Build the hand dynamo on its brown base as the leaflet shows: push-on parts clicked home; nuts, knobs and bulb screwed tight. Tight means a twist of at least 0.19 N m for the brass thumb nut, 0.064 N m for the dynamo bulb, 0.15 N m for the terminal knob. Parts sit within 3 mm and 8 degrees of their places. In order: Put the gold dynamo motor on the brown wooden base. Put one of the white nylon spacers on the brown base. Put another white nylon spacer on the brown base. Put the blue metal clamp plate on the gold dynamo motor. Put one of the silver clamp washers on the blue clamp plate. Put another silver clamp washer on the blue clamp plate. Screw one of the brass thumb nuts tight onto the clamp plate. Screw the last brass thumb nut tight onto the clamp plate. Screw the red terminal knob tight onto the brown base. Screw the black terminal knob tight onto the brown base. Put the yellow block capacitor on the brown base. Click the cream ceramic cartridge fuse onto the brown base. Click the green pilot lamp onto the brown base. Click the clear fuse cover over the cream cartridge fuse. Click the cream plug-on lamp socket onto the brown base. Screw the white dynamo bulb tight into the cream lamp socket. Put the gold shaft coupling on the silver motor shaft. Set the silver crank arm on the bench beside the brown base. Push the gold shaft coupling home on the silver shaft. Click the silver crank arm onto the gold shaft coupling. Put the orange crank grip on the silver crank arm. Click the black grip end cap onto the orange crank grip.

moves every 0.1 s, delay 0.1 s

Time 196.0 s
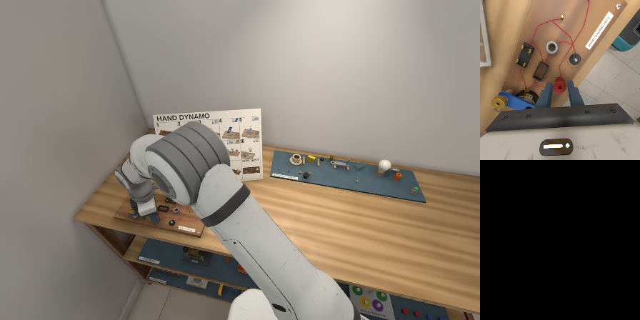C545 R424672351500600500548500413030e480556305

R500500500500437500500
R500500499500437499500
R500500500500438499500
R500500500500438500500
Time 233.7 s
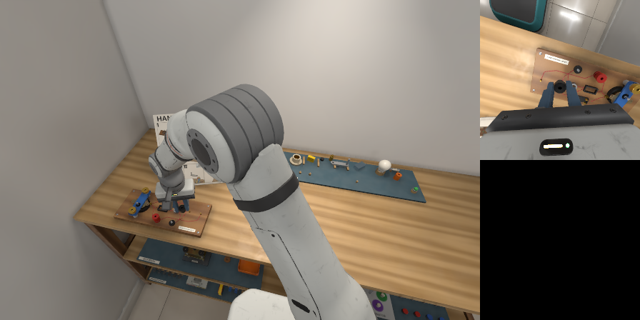C545 R448661351500600500402500481023e497541302

R474515489500479501500
R485517494500487501500
R493514497500494500500
R498507499500498500500
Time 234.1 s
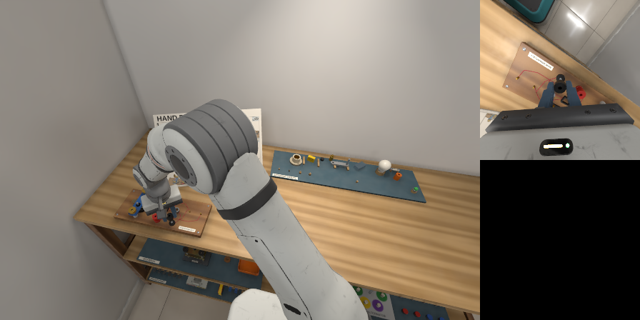C545 R438668348500600500410500456023e490545302

hold
hold
hold
hold
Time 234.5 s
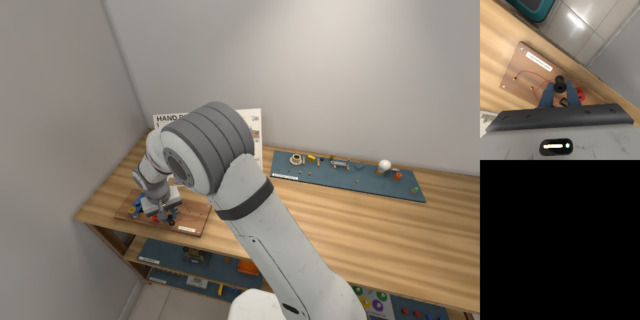C545 R438669347500600500411500455023e489547302

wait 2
R500502501
R500505501
R500506501
R500505500
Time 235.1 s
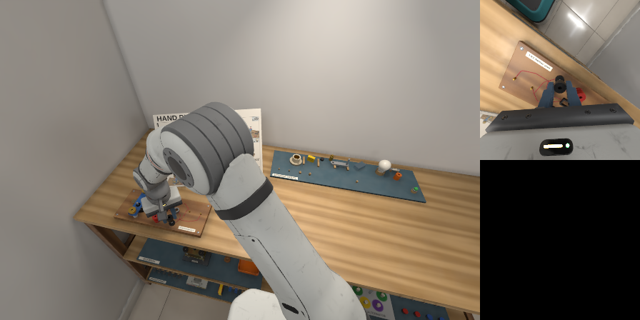C545 R438669348500600500411500455023e488547303

R500505500
R501506500
hold
R500503500
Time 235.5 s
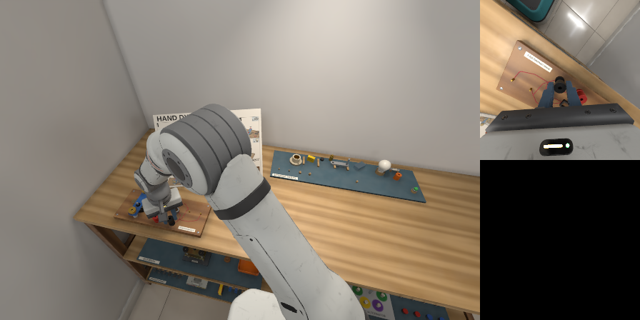C545 R438671348500600501411500455023e487548304

R500501500
hold
hold
R500501500500512500500
R500501500500525500500
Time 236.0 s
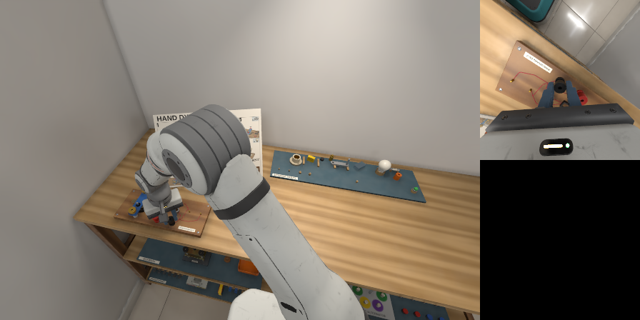C545 R438672348499600500410500456023e487548304

R500501500500542500500
R500501500500553500500
R500501500500560500500
R500501500500561500500
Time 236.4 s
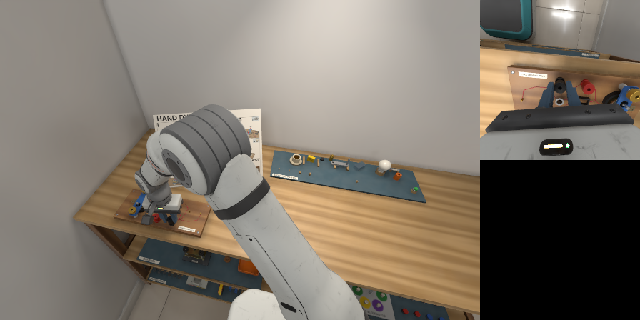C545 R438672348500600501401499515023e487548304

R500501500500561500500
R500501500500561500500
R500501500500561500500
R500501500500562501500
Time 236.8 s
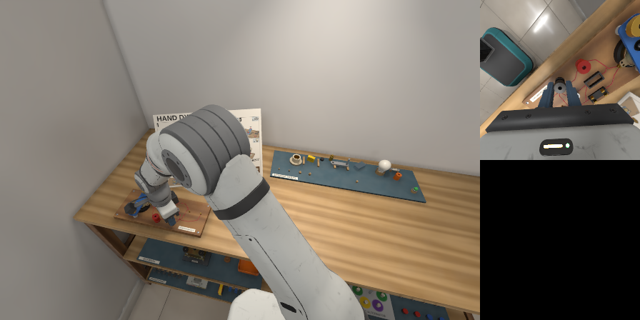C545 R438672348500600501445499584023e487548304

R500501500500562501500
R500501500500561501500
R500501500500561500500
R500501500500561500500
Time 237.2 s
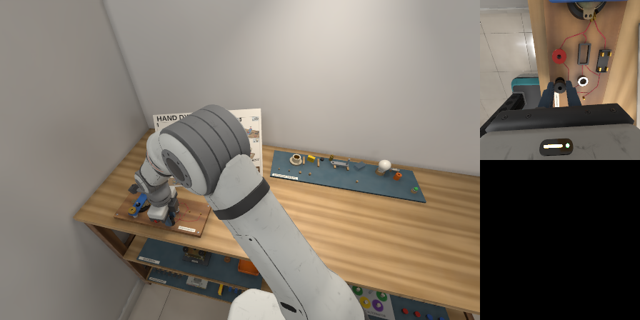C545 R438672348500600501527500596023e487548304

R500501500500562501500
R500501500500562501500
R500501500500562501500
R500501500500561501500
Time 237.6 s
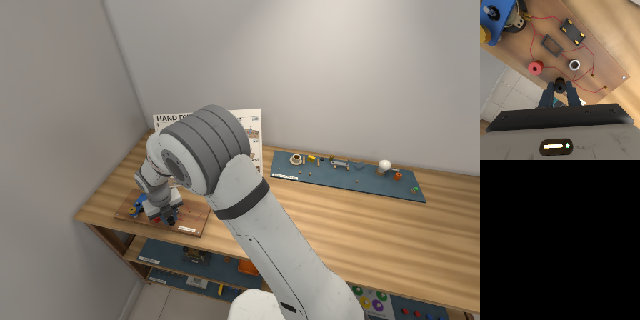C545 R438672348500600500590500543023e487548304

R500501500500561500500
R500501500500561500500
R500501500500561501500
R500501500500562501500
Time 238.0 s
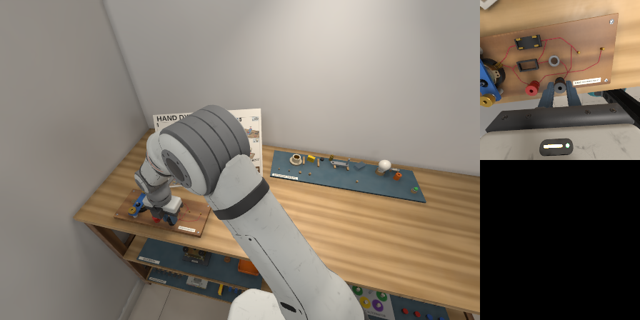C545 R438672348500600500592500461023e487549304

R500501500500562500500
R500501500500561500500
R500501500500561501500
R500501500500561501500
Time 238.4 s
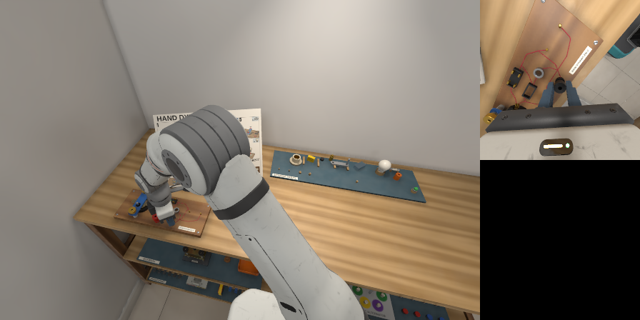C545 R438672348500600500532500405023e487549304

R500501500500559500500
R500501500500554500500
R500501500501535500500
hold
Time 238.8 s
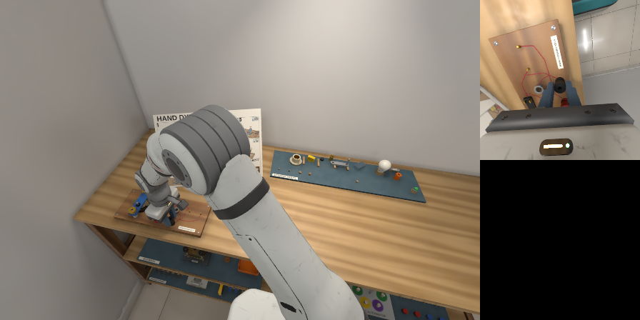C545 R438672348500600500457500410023e487549304

R500501500500503500500
hold
hold
R500501500500500500510
R500501500500500500507
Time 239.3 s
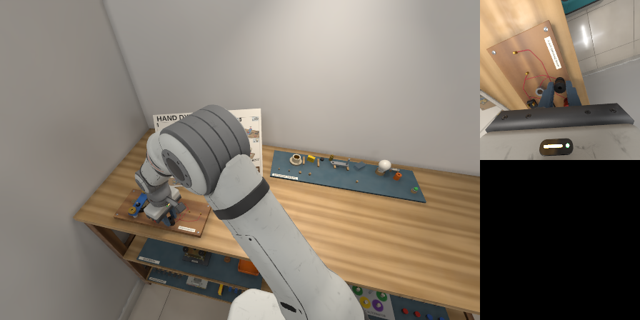C545 R438672348500600500452500412023e487549304

hold
hold
R500499500501493500500
R500499500501482500500
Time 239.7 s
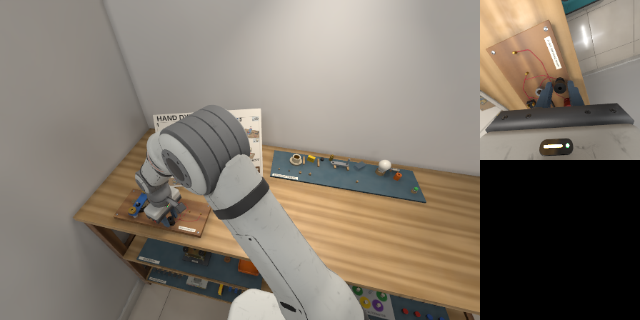C545 R438672348500600500452500412030e487549304

R500499500500466500500
R500499500500452500500
R500499500500442500500
R500499500500438500500
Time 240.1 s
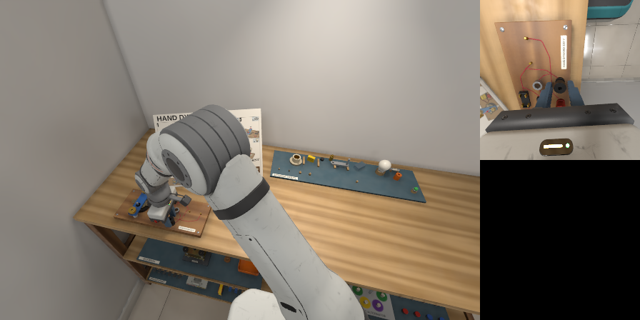C545 R438672348500600501492501400030e487548304

R500500500500438500500
R500500500500438499500
R500500500500438499500
R500500500500437500500
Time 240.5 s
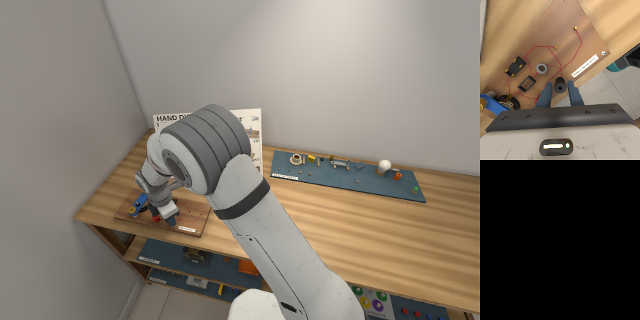C545 R438672348500600501571501429030e487548304

R500500500500438500500
R500500500500438500500
R500500499500438500500
R500500500500438500500
